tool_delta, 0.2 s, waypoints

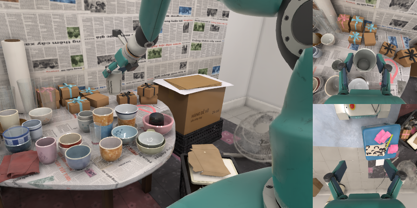R 564 137 238, 0 100 0, -59 0 80, 96. L -153 212 808, -55 65 52, 68 -2 73, 61. Camera 803, 2 38 92, 100 -5 0

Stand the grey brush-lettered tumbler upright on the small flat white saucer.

L495516536500501502490
